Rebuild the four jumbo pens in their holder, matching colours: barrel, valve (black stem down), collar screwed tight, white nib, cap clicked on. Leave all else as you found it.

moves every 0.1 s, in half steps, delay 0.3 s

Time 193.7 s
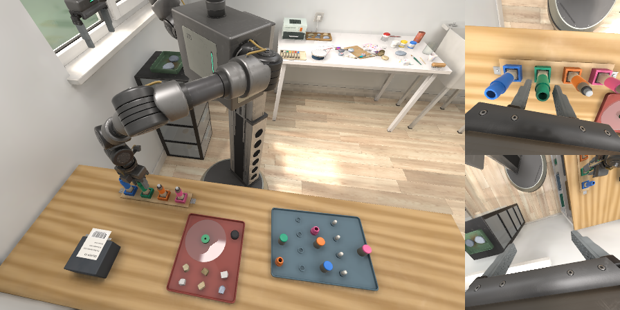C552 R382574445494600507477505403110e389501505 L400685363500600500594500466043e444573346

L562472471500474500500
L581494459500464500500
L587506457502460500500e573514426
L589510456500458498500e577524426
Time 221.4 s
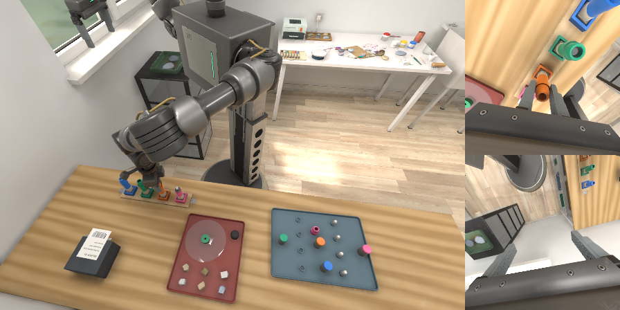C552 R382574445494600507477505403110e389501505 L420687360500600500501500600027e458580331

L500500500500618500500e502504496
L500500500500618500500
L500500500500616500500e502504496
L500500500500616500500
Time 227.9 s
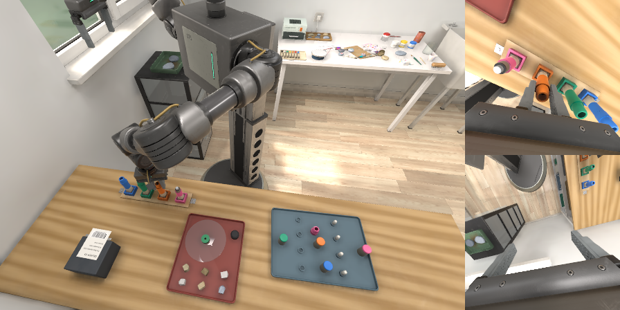C552 R382574445494600507477505403110e389501505 L420687360500600500400500508027e459582330

L500500500500618500500e500504500
L502500500500618500500
L502500500500616500500e502504498
L500500500500616500500e500502500
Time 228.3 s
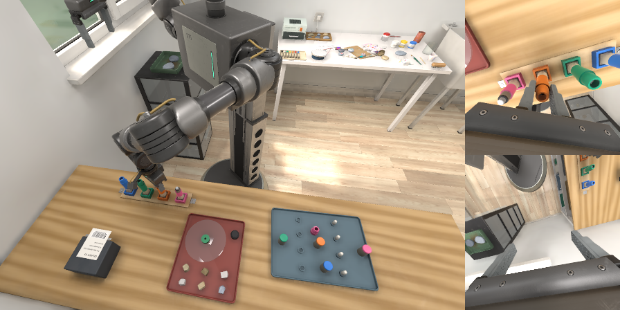C552 R382574445494600507477505403110e389501505 L420687360500600500436500577027e458580331

L500500500500618500500e502508498
L500500500500618500500
L500500500500618500500e498496502
L500500500500618500500e500500500
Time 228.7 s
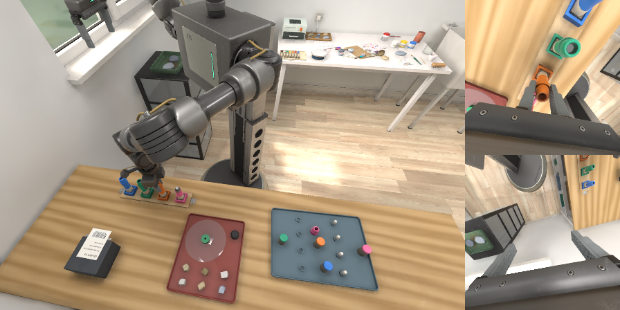C552 R382574445494600506477505403110e389501505 L420687360500600500512500599027e458580330

L502500500500618500500e502504498
L500500500500612500500e502506496
L500500500500576500500
hold
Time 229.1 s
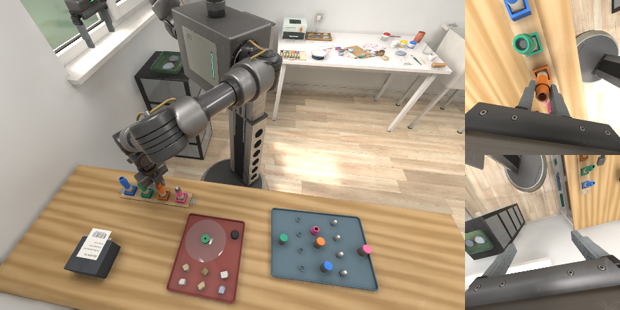C552 R382574445494600506477505403110e389501505 L420688360500600500579500561028e458580330

L500500500500508500500
hold
hold
L500500500500502500516
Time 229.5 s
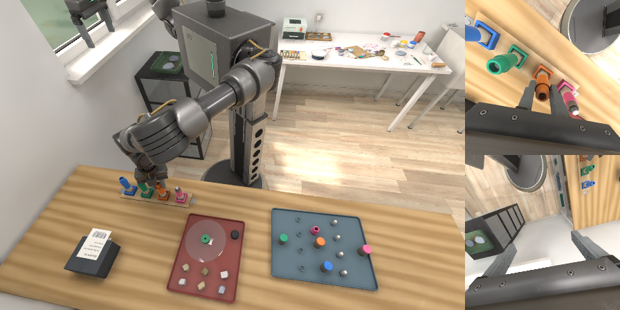C552 R382574445494600507477505403110e389501505 L420688360500600500597500522027e458581330

hold
hold
hold
hold
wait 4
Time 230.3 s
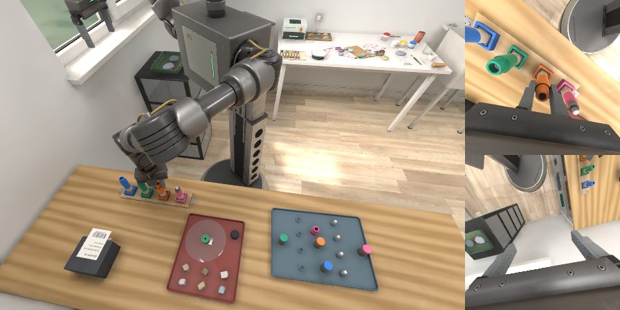C552 R382574445494600507477505403110e389501505 L420688360500600500598500522038e458580330

hold
L502480500
L502456500
L504434500
L512430497500496500500
L541446491500484500500
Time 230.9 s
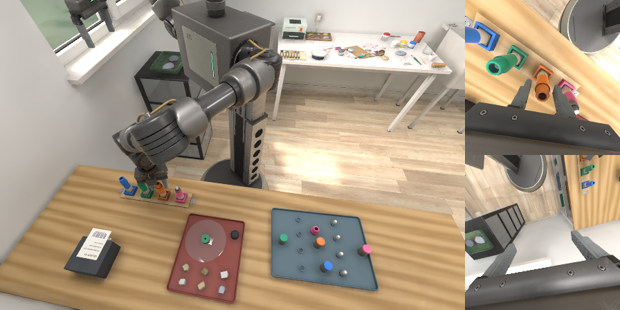C552 R382574445494600507477505403110e389501505 L420685360500600500598500522043e459577330

L570474484500472498500
L593498478500464498500
L599508475500460500500
L603512475500460500500
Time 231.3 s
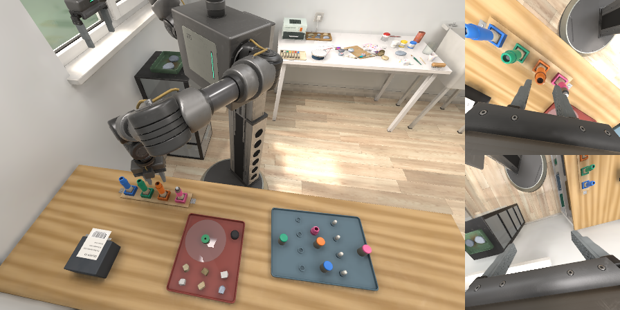C552 R382574446494600506477505403110e389501505 L425674359500600500596501528043e466570325

L603510475502460500500
L601510477500460500500
L601510475500460498500
L598512471500460498500
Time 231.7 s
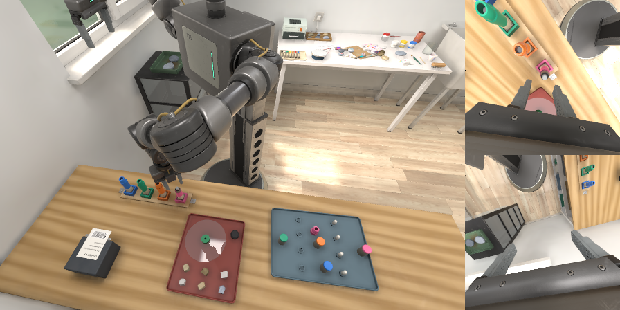C552 R382574445494600507477505403110e389501505 L444675353500600500585500553043e481572315

L599512465500460500500e614526470
L595512458500460500500e625528476
L594510452500460500500
L590510450500460500500e636526493
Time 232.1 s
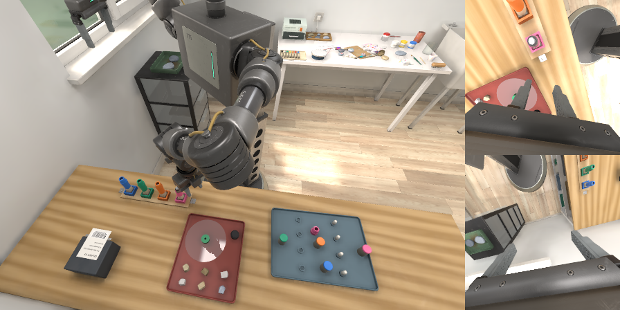C552 R382574445494600506477505403110e389501505 L464677348500600500567500574043e501576308

L590510450500460500500e638522503
L592510454500460498500e631520515
L595510456500460498500e628510522
L598508467500460500500
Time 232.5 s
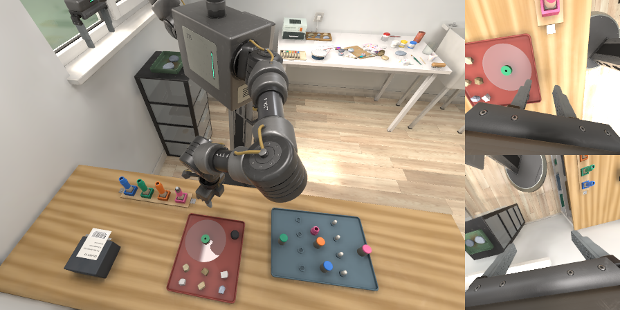C552 R382574445494600507477505403110e389501505 L482679338499600500544500590043e529581306

L600508473500460500500
L601510481498462500500
L602510485498460500500
L603510493500460500500
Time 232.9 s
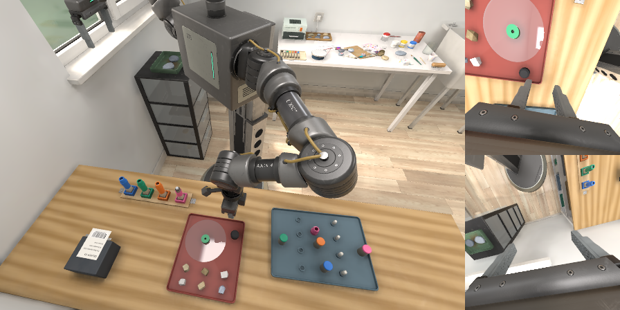C552 R382574445494600507477505403110e389501505 L502681330500600501517499598043e555583312

L605508498500460500500
L602510503500462498500
L604510506500460498500
L604510504500460500500
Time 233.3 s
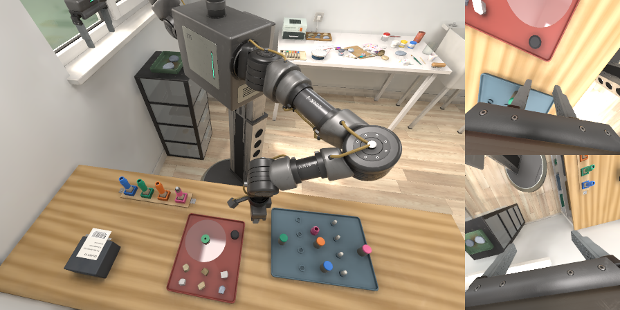C552 R382574445494600507477505403110e389501505 L522683327500600500490500599043e579586325

L603510497500460500500
L604510491500460500500
L602510483498460498500
L601510479498460500500
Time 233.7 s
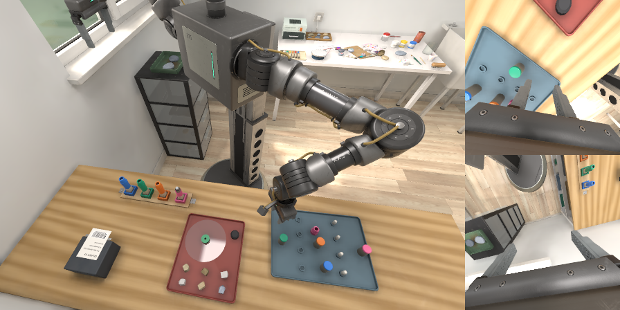C552 R382574445494600507477505403110e389501505 L543685327499600500463499593043e596586343

L599512477500462500500e532502558
L589516478500468500500e521506543
L572520482500478498500e515508530
L547524489500488498500e505506511
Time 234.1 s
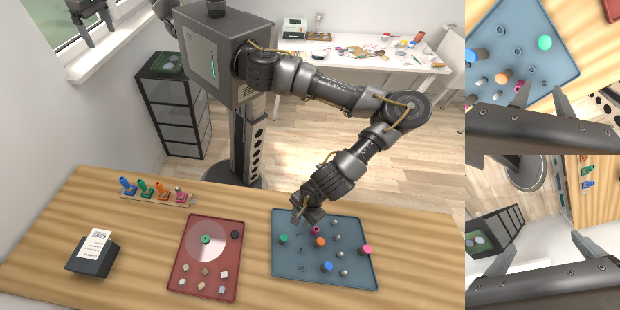C552 R382574445494600507477505403110e389501505 L564687323500600500439500579043e605585356

L523524493
L506520497
L500512498
hold
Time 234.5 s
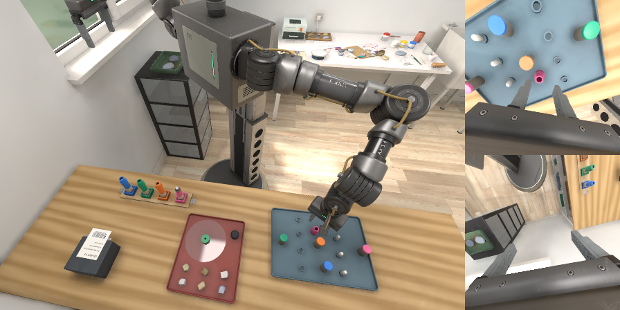C552 R382574445494600507477505403110e389501505 L576691320500600501428499570043e607587359

hold
hold
L502514502
L502530502
